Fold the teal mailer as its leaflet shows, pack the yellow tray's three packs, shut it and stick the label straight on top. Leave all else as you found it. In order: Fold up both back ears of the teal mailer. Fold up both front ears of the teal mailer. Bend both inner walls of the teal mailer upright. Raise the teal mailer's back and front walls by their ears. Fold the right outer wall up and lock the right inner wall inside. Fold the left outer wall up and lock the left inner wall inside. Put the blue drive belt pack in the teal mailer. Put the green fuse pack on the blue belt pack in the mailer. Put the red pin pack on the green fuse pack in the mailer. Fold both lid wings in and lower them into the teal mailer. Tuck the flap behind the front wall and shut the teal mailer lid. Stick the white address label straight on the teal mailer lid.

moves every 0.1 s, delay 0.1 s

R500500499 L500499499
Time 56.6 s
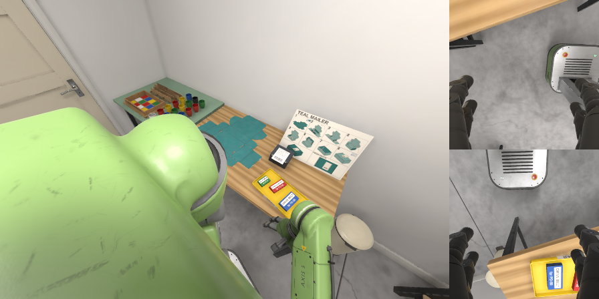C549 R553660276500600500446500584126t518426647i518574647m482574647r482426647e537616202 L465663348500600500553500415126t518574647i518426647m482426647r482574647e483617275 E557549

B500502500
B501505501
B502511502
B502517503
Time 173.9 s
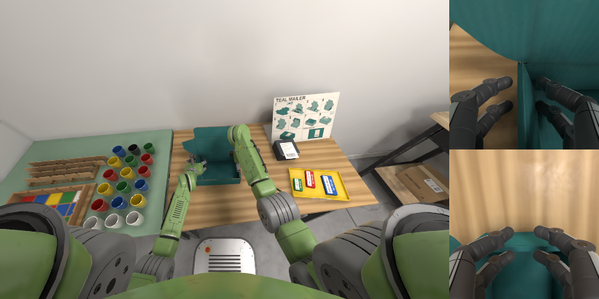C554 R522673350513599502505501400025t518480647i518521647m482520646r482479647e537613276 L461686361503563578600496499029t519522647i518477647m482477647r482523648e448634238 E500554

hold
Rm500504502 Lt500496500i500504500m500503500r500497499
L497511498504497502500t500495500i500506500m500505500r500498499
Rr500496502 L497509499502496502500t500495500m500505500
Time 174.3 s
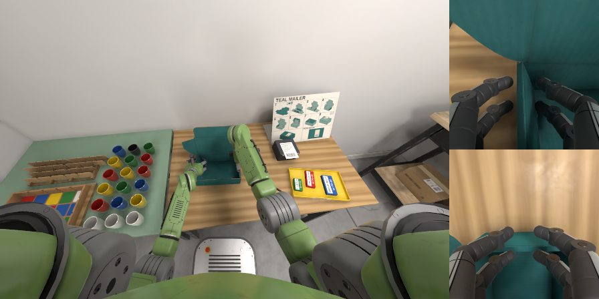C554 R522673350513599502505501400025t518480647i518521647m482520646r482479647e537613276 L461686361503563578600496499027t519522647i518478647m482478647r482523647e449634238 E500554

L498505500500495502500t500495500i500506500m500505500
Rm500504502 L498501501498495503500t500495500i500506500m500505500r500499500
Rm500504502 L499499502499496503500t500495500i500506500m500505500
L500498502500497502500t500499500i500506500m500505500
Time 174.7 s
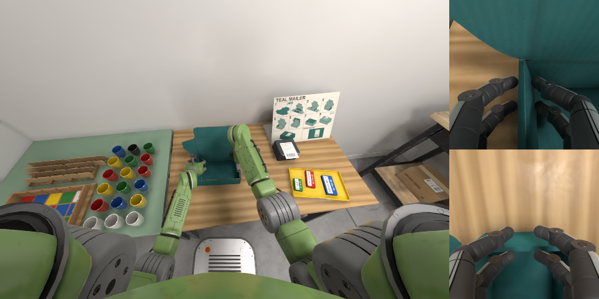C554 R522673349513599501505501400025t518480647i518521647m482521646r482480647e537613276 L460687361500567574600498502014t519515647i518485647m482484647r482523647e449634239 E500554

Li500501500m500505500
Lt500490496i500513494m500511495r500487496
L500499501501500500500t500477489i500529484m500527485r500470487
Lt500467480i500542470m500540471r500456474
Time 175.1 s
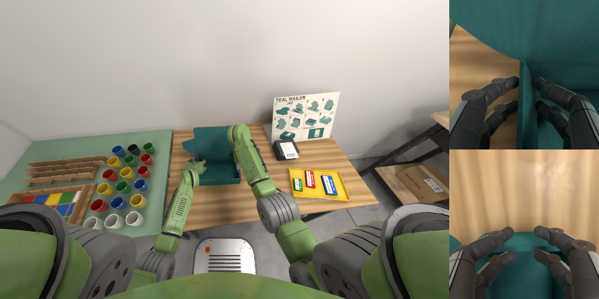C554 R521673349513599501505501400025t518480647i518521647m482521646r482480647e537613276 L460686361497567574600500505012t519515647i518487647m482487647r482523647e449634240 E500554

Rr500494502 Lt500467479i500542469m500541470r500459474
Lm500540472r500463477
Lt500470481i500540471m500538473r500467479
Rr500493502 Li500539472
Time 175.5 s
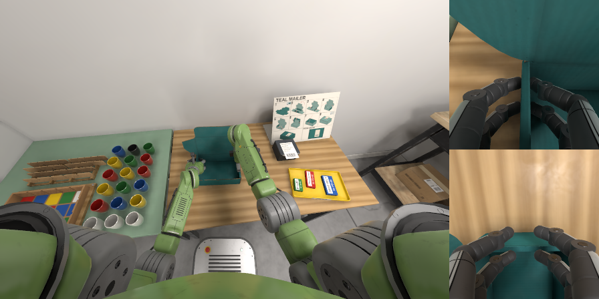C554 R522673349513599501505500400025t518480647i518521647m482521646r482481647e537613275 L459686361496567574600501505003t518511645i518492645m482491644r482512644e449634239 E500554

hold
Rm500502502
hold
Rr500492502
Lt501473484i500535476m500534478r500472483
L502499499501500499500t501478488i500529483m500527484r500479489
L501500499502500499500t501482491i500524487m500522488r500485492
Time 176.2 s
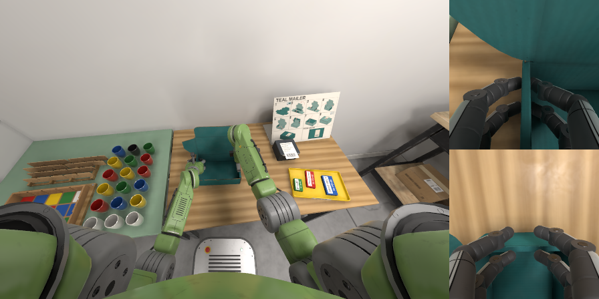C554 R522673349513599501505500400025t518480647i518521647m482521646r482480646e537613276 L459686361496567574600501505003t518511645i518492645m482491644r482512644e449634240 E500554

Rr500492502 L501500499503500499500t500485493i500520490m500518491r500489495
L500500499504500499500t500486494i500517492m500515493r500491496
Rm500502503 L501502498505501500500t500488495i500515494m500513495r500492497
L501503498506501500500t501488495i500513494m500511495r500493497
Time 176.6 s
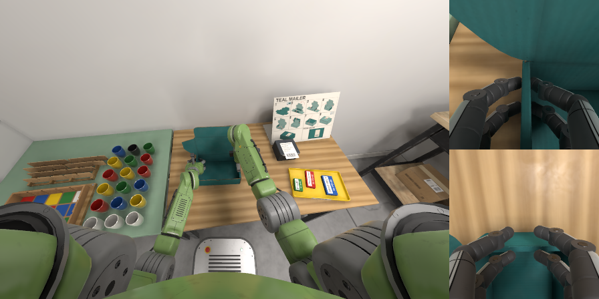C554 R522673349513599501505500400025t518480647i518521647m482521646r482480646e537613276 L459687361496566575600500504005t518512646i518491645m482491644r482514645e449634238 E500554

Rr500492502 L501504499507500500500t501489495m499510496r499494498
L501506499507499500500t501490495i499513494r499495498
L501508498507499500500m499509496r499496498
Rm500504502r500494502 L501509498508500500500i499512495m499510496r499498499
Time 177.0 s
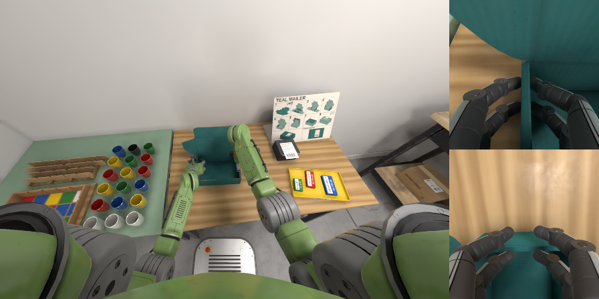C554 R522673349513599501505500400025t518480647i518521647m482519647r482478647e538613276 L459687361497564577600500504004t518511646i518490646m482491645r482513645e449635238 E500554

Rr500495502 Lt500492497r500495498
Lt500493497i500513494r500496498
hold
Rm500505502r500495502 Li500513494
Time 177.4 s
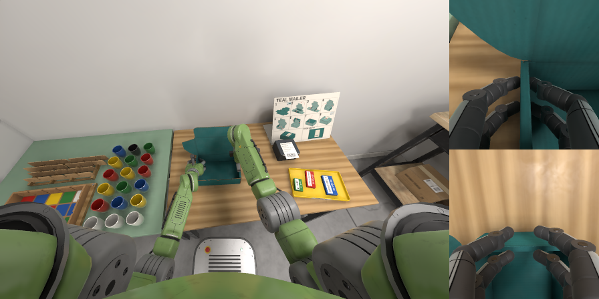C554 R522673350513599501505500400025t518480647i518521647m482520647r482478647e538613276 L460687361499563578600499502005t519510645i518489647m482489645r482511644e449635238 E500554

Rr500496502 Lt500496498i500509496m500508497r500498499
Lt500499499i500503499m500502499r500499500
Rr500496501 Lt500501500i500499500m500499500r500501500
Lt500502500i500499500m500499500r500502500
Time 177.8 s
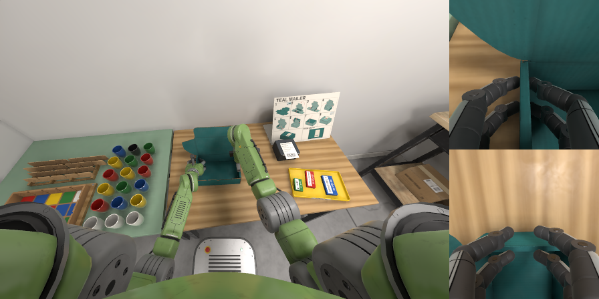C554 R522673350513599501505501400025t518480647i518521647m482520647r482479647e538613276 L460687361499563578600499502006t519510645i518488647m482489645r482511644e449635238 E500554

Lt500503500i500499500m500499500r500503500
Lt500503500i500499499m500499499r500503500
Lt500507500i500494499m500495500r500507501
Rm500505502r500497502 Lt500507501i500493499m500494500r500507502
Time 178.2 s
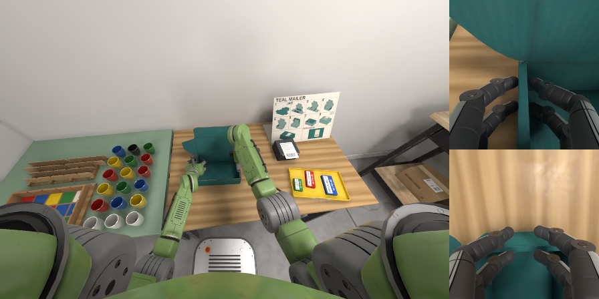C554 R522673350513599501505501400025t518480647i518521647m482520647r482478647e537613276 L460687361499562579600499502012t519513645i518485647m482485646r482513644e448635237 E500554

Lm500494501
Lt500503501i500497500m500497501r500502502
Rr500497501 L497511498r500501501
Li500501500
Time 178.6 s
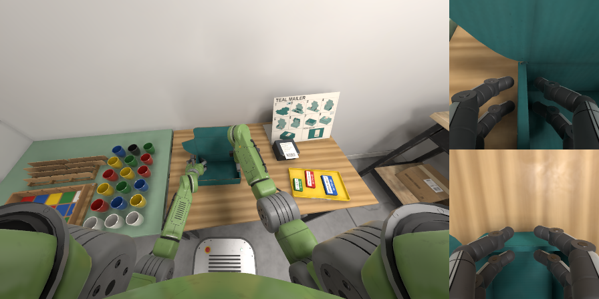C554 R522673350513599501505501400025t518480647i518521647m482521647r482479647e537613276 L460686361500561579600499501025t519519646i518479646m482480646r482520646e448635237 E500554

L497512498
L497514498
R502509498r500498501 L497515498
L497516497
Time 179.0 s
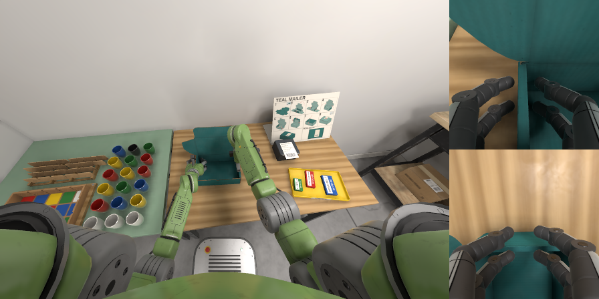C554 R522673350513599502505501400025t518480647i518521647m482520646r482478647e537613276 L460687361500561579600499501024t519520647i518479646m482479647r482520646e448635238 E500554

hold
Rm500506502 L496516498
Rr500499501 L496516498505497504500
hold
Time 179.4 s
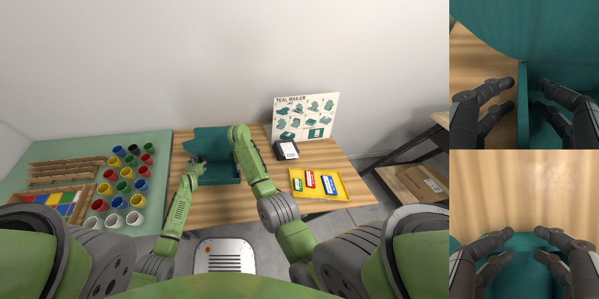C554 R522673350513599502505501400025t518480647i518521647m482520646r482478647e538613276 L461687361501562578600496502024t519520647i518480646m482479647r482520646e449635238 E500554

Rr500500501
L496515498
L496513498505499508500
L496511499504500508500
Rm500506503r500500501 L497507499502499507500
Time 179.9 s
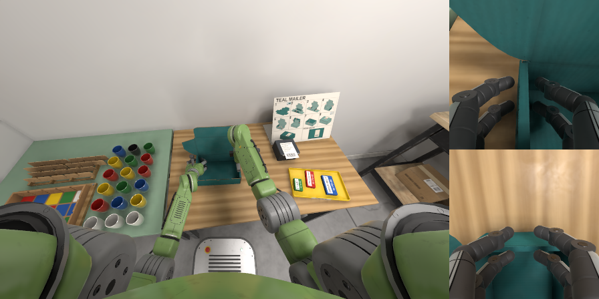C554 R522673350513599502505501400025t518480647i518521647m482520646r482479647e538613276 L461687361501563578600494504024t519520647i518480646m482479647r482520646e449635238 E500554

L497502500500498506500
L498495501498497502500
L499486500493498501500
L500476494484497500500
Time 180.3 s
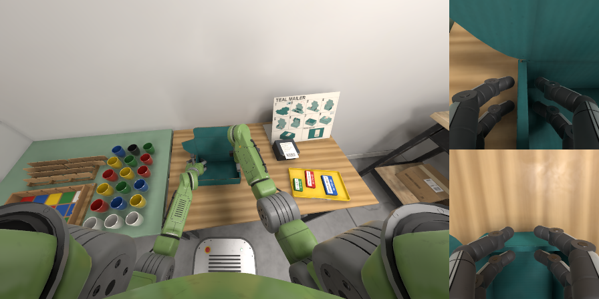C554 R521673349513599501505501400025t518480647i518521647m482521647r482480647e537613275 L460686360499566575600499503024t519520647i518480646m482479647r482520646e449634238 E500554

L501469487477495497500
L502467478474492494500
Rm500505502 L502469472475488493500
L502476475479481492500
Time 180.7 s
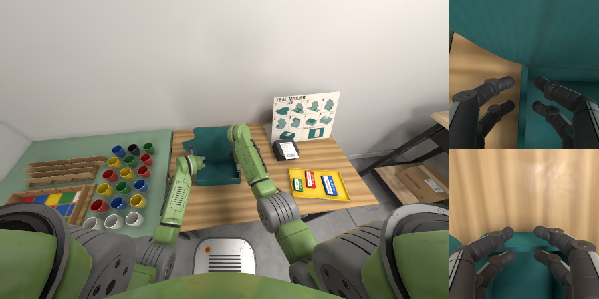C554 R522673349513599501505501400025t518480647i518521647m482521647r482480647e537613276 L460675355497585553599497510024t519520647i518480646m482479647r482520646e450629246 E500554

Rm500504502 L501485483484474493500
Re500505498 L500493492489468494500e504487519
L499498498493464495500
L498500500494462496500
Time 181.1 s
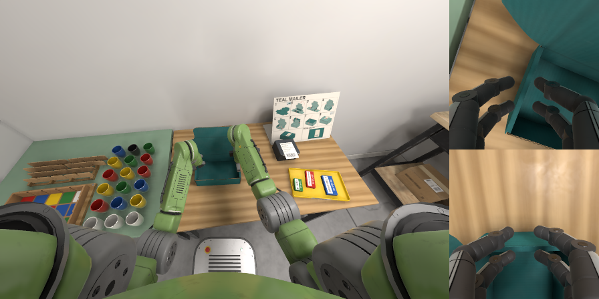C554 R522673349513599501505501400025t518480647i518521647m482521647r482480647e537614276 L460669346493595530589493545024t519520647i518480646m482479647r482520646e451623253 E500554

L498500500494462496500
L498500501494462496500
Rm500503502 L497501501494463497500
L497500501495463497500
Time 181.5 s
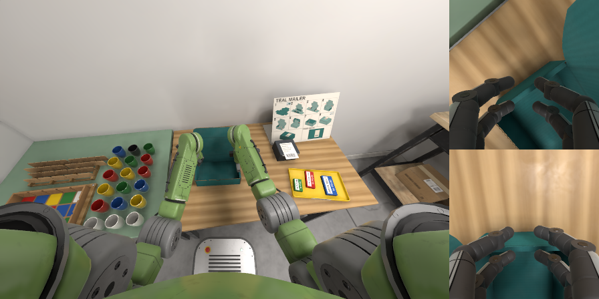C554 R522674349513599501505501400025t518480647i518521647m482521647r482480647e537614275 L458669346485598513544494589024t519520647i518480646m482479647r482520646e453621265 E500554

L497500500495465497500
L498500500496473498500
L499500500497482498500
L500500500499491499500
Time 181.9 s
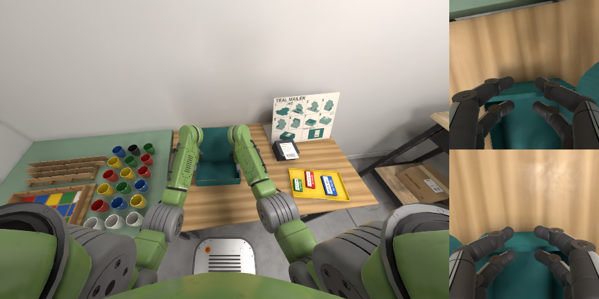C554 R522674349513599501505501400025t518480647i518521647m482521647r482480647e537614275 L457669346485599501504499600024t519520647i518480646m482479647r482520646e454620270 E500554

Rm500502502r500498501
hold
hold
L500504499
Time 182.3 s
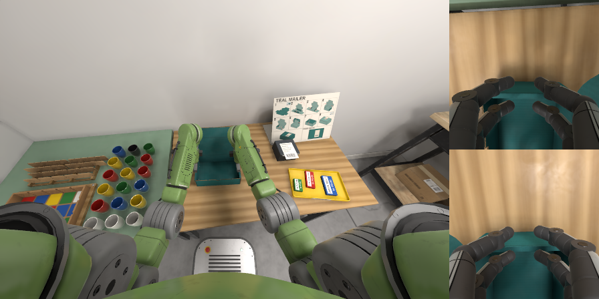C554 R522674349513599501505501400025t518480647i518521647m482521647r482479647e537614275 L457669346486599499496500600024t519520647i518480646m482479647r482520646e454619271 E500554

L500509498500500500500
L500512498500499500500
Rm500502502 L500513498
L500512499
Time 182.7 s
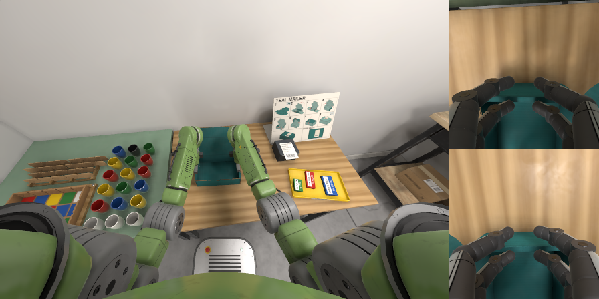C554 R522674349513599501505501400025t518480647i518521647m482521647r482479647e537614275 L457673345486599499495500600024t519520647i518480646m482479646r482520646e454621271 E500554

L499513499
Rr500499500 L499515499r500501501
L499516499m500501502
Rr500501500 L499516498r500502502
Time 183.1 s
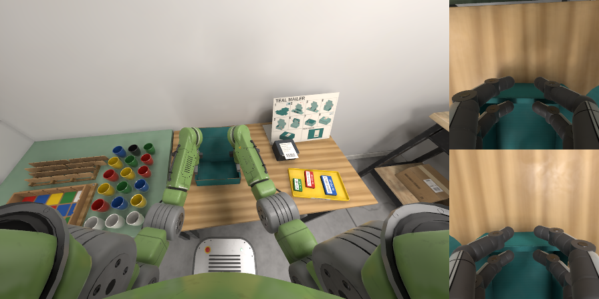C554 R521674350513599502505501400025t518480647i518521647m482519647r482478647e537614277 L457674347487599500495499600024t519520647i518480646m482478645r482519645e453622272 E500554

hold
Rm500505502r500502500 Lm500502503
Lr500503503
Rr500503500
Rm500506502 L499513499m500502503
Rr500504500 L499512499m500502503
L499510499m500502503r500504502
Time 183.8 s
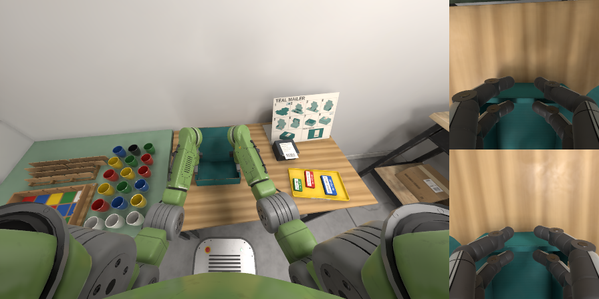C554 R521674350513599502505501400025t518480647i518521647m482519646r482478647e537614277 L457674347488599500495499600024t519520647i518480646m482479646r482519646e453622272 E500554

Rm500506503r500504500 L499509498r500504502
Lr500504502
Lr500504502
hold
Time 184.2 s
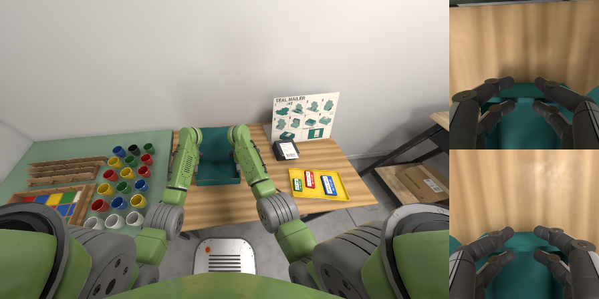C554 R521674350513599501505501400025t518480647i518521647m482520646r482479647e537614276 L457674346487599499495500600024t519520647i518480646m482480647r482520647e453622271 E500554

Rr500503500 Lr500504501
Rt501497500i500502500m500509502r500501500
R502508499t501492500i500508500m500516502r500494500 L499509500m500500501
R502507498t500487500i500513500m500524501r500486500 L499507500
R502504498t500483500i500517500m500533500r500477500 L499505500m500499501
R501500498t500482500i500518500m500540499r500469500 L499501499
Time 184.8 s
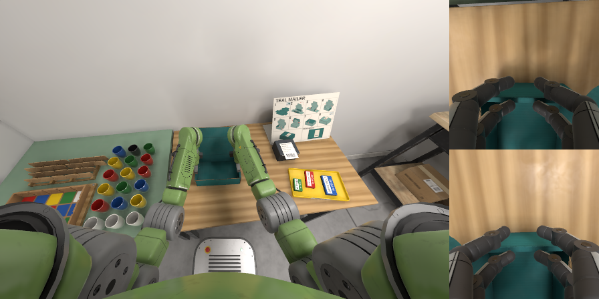C554 R522674349513599501505501400038t519473647i518527647m482523646r482478646e537614276 L457674346487599499495500600024t519520647i518480646m482480647r482520647e453622271 E500554

R502495498500499499500m500536497r500472499 L499496499
R503489498i500508500m500525496r500479498 L497490498m500499500
R511483500500502502500m500496500r500496499 L489485494501500498500r500500499
R523481502500506504500m500484502r500507501 L480483490501500495500m500500499r500498499
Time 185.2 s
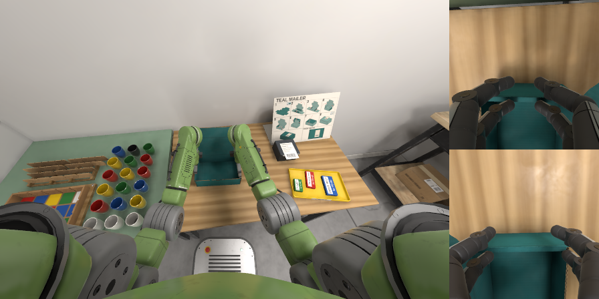C555 R522672348514599501506500400072t519455647i518543647m482563644r482446646e538613273 L456672344487599499495501600024t519520647i518480646m482480648r482523648e453621269 E500554

R540483504500511507500m500481503r500511502 L471487487501500492500m500500499r500497499
R553488504501515508500r500508501 L468493486500500491500
R562494500501520507500 L476497489500500493500
R564499494500524505500 L487499495500500497500
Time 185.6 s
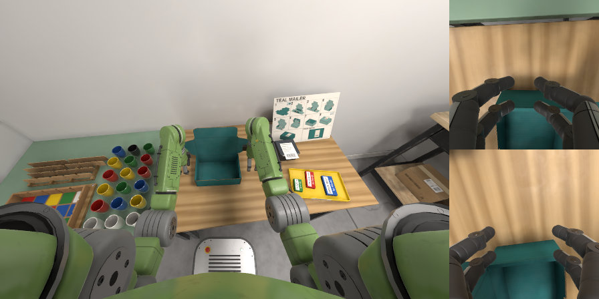C554 R541665350503600500487501401074t519455647i518544647m482547647r482454647e547612273 L444666340499600500495500600024t519520647i518480646m482480647r482521647e448620264 E500554

R566502489500526502500r500501500 L495500498
R565504485500528500500
R565504483500529499500
R564504483500529499500
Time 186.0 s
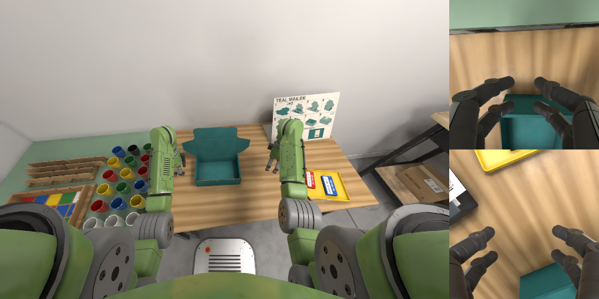C555 R565665346499600500455500411074t519454647i518544647m482546647r482455647e553613270 L442666339500600500495500600024t519520647i518480646m482480647r482521647e447620263 E500554

R564504483500528499500
R564504483500528499500
R565504484499528499500
R565504484499528499500
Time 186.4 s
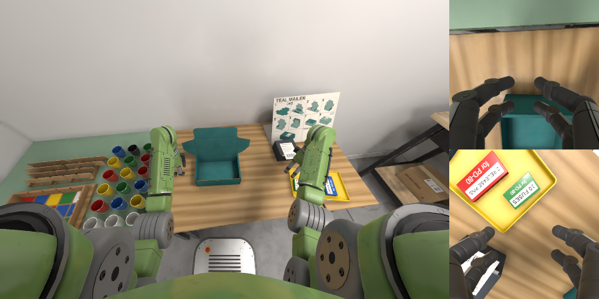C554 R592667339499600501422500437074t519454647i518544647m482545647r482455647e561615269 L442666339500600500495500600024t519520647i518480646m482480647r482521647e448620264 E500554

R565504484500529499500
R564503484500529498500
R563503484500528498500
R561503484500527499500
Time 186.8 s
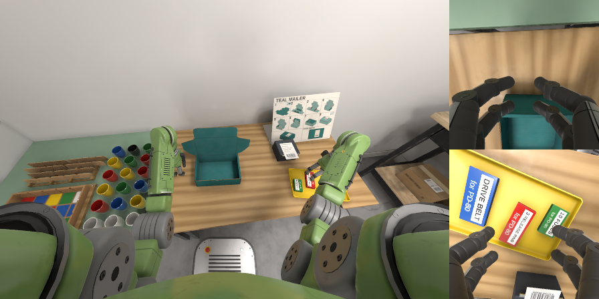C554 R619669332499600500403499474074t519454647i518544647m482545647r482455647e572615272 L442666339500600500495500600024t519520647i518480646m482480647r482521647e447620263 E500554

R550502487500522499500
R537501491500516499500
R520500495500509499500
R507499497500504499500
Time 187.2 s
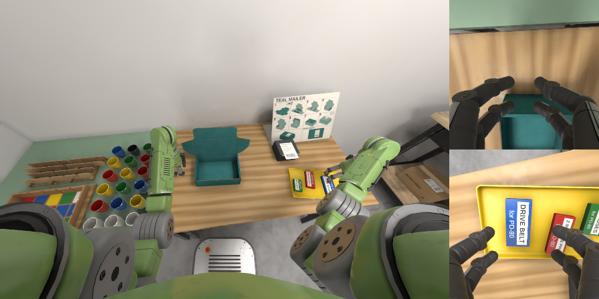C554 R642670327499600500400499508074t519454647i518544647m482545647r482455647e585612275 L442666339500600500495500600024t519520647i518480646m482480647r482521647e447620263 E500554

R500499499
hold
hold
R500499499
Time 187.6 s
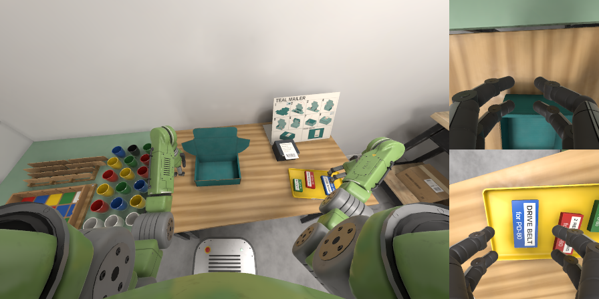C554 R643670326500600500401500510074t519454647i518544647m482545647r482455647e586612275 L442667339500600500495500600024t519520647i518480646m482480647r482521647e447620263 E500554

hold
hold
L499499498
L498499498
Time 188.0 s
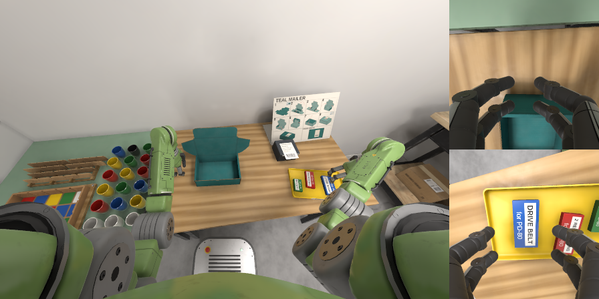C554 R643670326500600500401500510074t519454647i518544647m482545647r482455647e586612275 L442666339500600500495500600024t519520647i518480646m482480647r482521647e447620263 E500554

hold
hold
hold
R498509500t500501500i500497500m500498500r500503500
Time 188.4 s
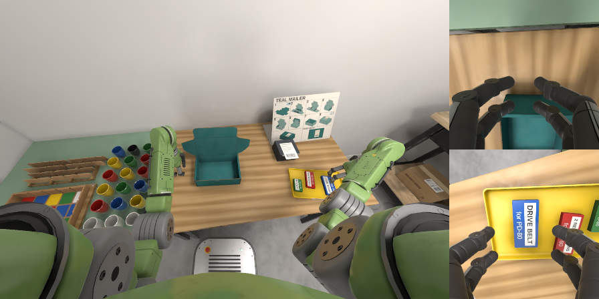C554 R643670326500600500401500510074t519454647i518544647m482545647r482455647e586612275 L442666339500600500495500600024t519520647i518480646m482480647r482521647e447620263 E500554

R498520501t500506499i500491499m500491499r500510499
R497532502t500501500i500497500m500498500r500503500
R498538502500501499500i500502500m500501500r500498500
R498536501
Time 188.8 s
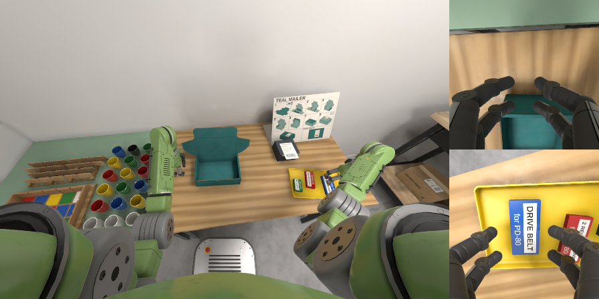C554 R643681327500600499401500510066t519457647i518539646m482541647r482460646e586615276 L442666339500600500495500600024t519520647i518480646m482480647r482521647e447620263 E500554

R499528500i500504500
R498520499
R498513499
R499506499
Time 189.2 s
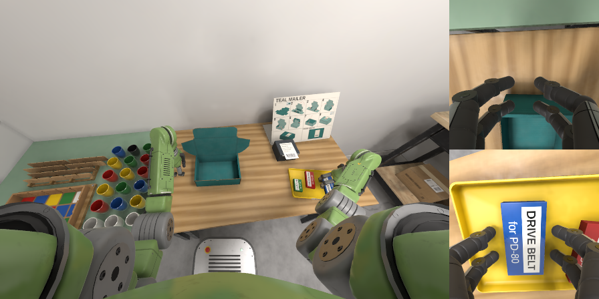C554 R643693328500600499401500511072t519456647i518544647m482544647r482456646e586619276 L442666339500600500495500600024t519520647i518480646m482480647r482521647e447620263 E500554

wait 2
R499500499
hold
Rt500505500i500495500m500495500r500505500
hold
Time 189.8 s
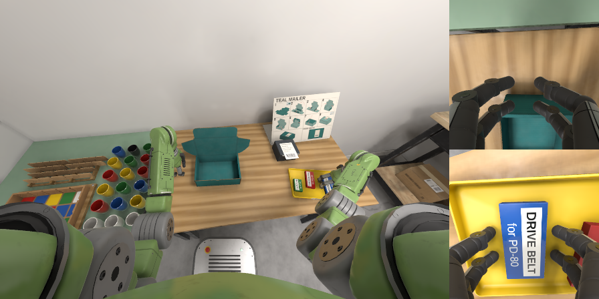C554 R643693328500600500401500511071t519456647i518544647m482544647r482456646e586619276 L442666339500600500495500600024t519520647i518480646m482480647r482521647e447620263 E500554

Ri500495500r500505500
Rt500505500i500495500m500495500r500505500
Rt500505500i500495500m500495500r500505500
Rt500505500i500495500m500495500r500505500
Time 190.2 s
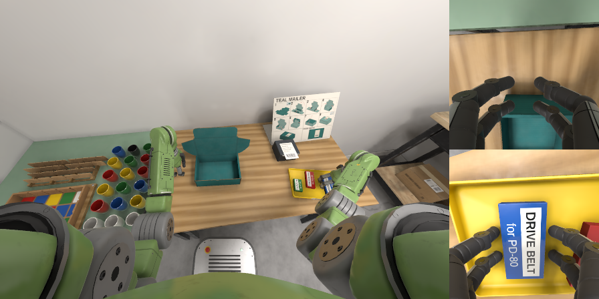C554 R643693328500600500401500511061t519462647i518539647m482541647r482462646e586619276 L442666339500600500495500600024t519520647i518480646m482480647r482521647e447620263 E500554

Rt500505500i500495500m500495500r500505500
Rt500505500i500495500m500495500r500505500
Rt500506500i500495500m500495500r500505500
Rt500500499i500499500m500495500r500505500
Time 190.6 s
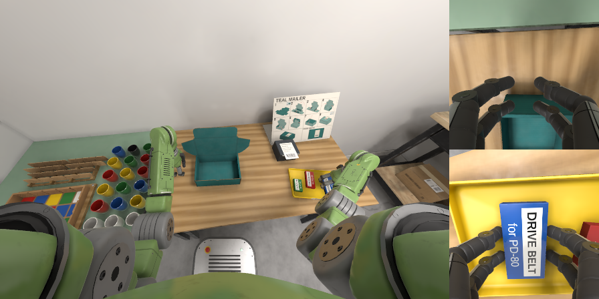C554 R643693328500600500401500511052t519467647i518536647m482536647r482467647e586619276 L442666339500600500495500600024t519520647i518480646m482480647r482521647e447620263 E500554

Rt500503499i500497500m500497500r500502500
Rt500507498i500490498m500491498r500509498
Rt500513497i500483496m500485497r500515496
Rt500513497i500481496m500482496r500517496
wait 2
R500494499
R499487499
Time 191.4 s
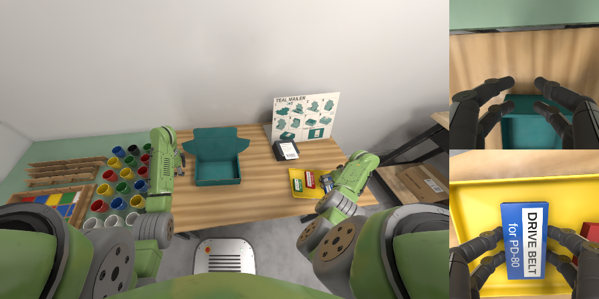C554 R643693328500600500401500511049t519469646i518534646m482534646r482469646e586619276 L442666339500600500495500600024t519520647i518480646m482480647r482521647e447620263 E500554

R495476500
R488468501500499500500
R474461504
R460461506500498500500
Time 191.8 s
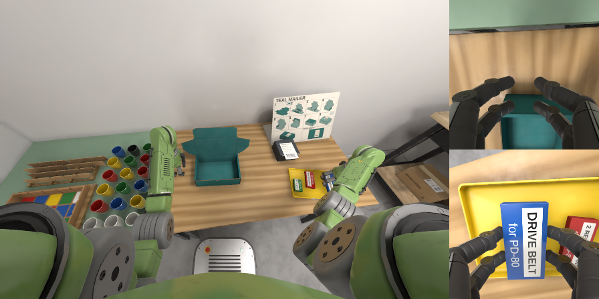C555 R639683328501600500401501510049t519469646i518534646m482534646r482469646e583618275 L442666339500600500495500600024t519520647i518480646m482480647r482521647e447620263 E500554

R447468509500497500500
R438477511500497501500
R432487511499497501500
R430494512499497501500
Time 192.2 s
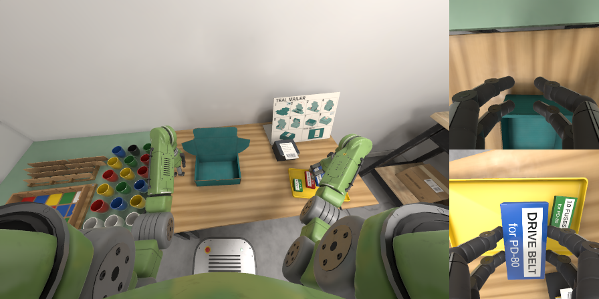C554 R617671333501600501400501507049t519469646i518534646m482534646r482469646e572619272 L442666339500600500495500600024t519520647i518480646m482480647r482521647e447620263 E500554

R429497512
R428498512500498501500
R428498512500497501500
R428498512500497501500
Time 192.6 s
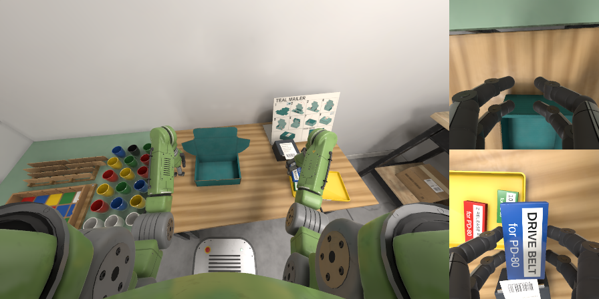C554 R588670338501600500400501503049t519469646i518534646m482534646r482469646e559621268 L442666339500600500495500600024t519520647i518480646m482480647r482521647e447620263 E500554

R429497512500497501500
R429498512500497501500
R429498512500497501500
R429498512500497501500
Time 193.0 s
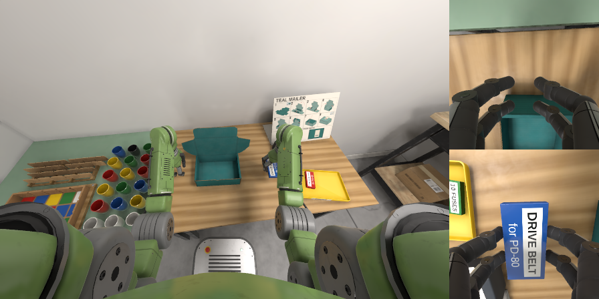C554 R558669344502600500400502499049t519469646i518534646m482534646r482469646e551623268 L442666339500600500495500600024t519520647i518480646m482480647r482521647e448620263 E500554

R429498511500497502500
R428499509
R428499506501498501500
R428499502
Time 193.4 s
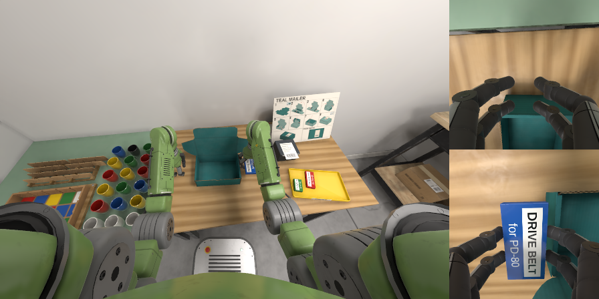C555 R528668348501600499400501496049t519469646i518534646m482534646r482469646e543623274 L442666339500600500495500600024t519520647i518480646m482480647r482521647e448620263 E500554

R428501500
R428502499
R431503498
R437507498500500501500
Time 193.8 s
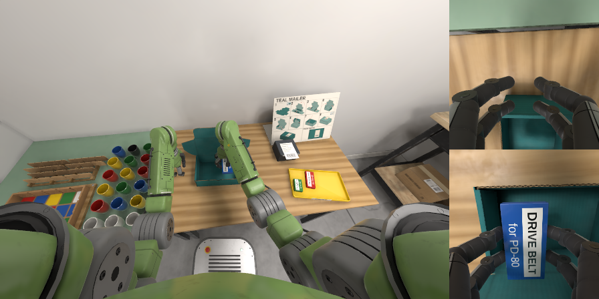C554 R499669349501600500400501495049t519469646i518534646m482534646r482469646e532622279 L442666339500600500495500600024t519520647i518480646m482480647r482521647e448620263 E500554

R453517499
R470527499
R486536498
R496539498
